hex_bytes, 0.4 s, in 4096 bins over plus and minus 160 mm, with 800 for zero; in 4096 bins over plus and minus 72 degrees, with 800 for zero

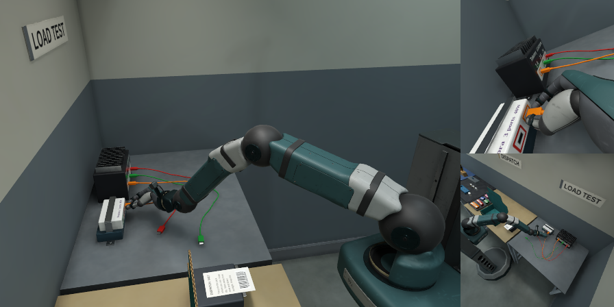R -339 650 972, -91 40 -9, -7 6 100, 3, tips 14 35 123, 16 61 125, 6 45 63. Base. Camera 705, 0 43 90, 100 0 0

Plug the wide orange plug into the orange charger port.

8217FF7F4800800800FFF800800800800800800800800800800800800
